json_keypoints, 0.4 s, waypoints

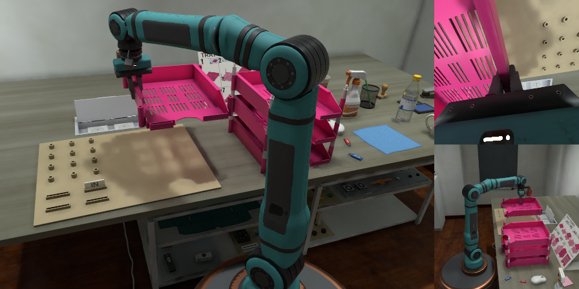R 594 228 254, -1 -5 -100, 12 99 -5, 14. Camera -483 514 734, 75 -41 -52, -46 -89 4
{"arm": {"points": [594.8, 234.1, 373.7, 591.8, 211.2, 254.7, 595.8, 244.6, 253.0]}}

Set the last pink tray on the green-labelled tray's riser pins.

{"arm": {"points": [565.6, 102.7, 484.2, 563.3, 85.4, 365.1, 565.7, 105.2, 363.8]}}
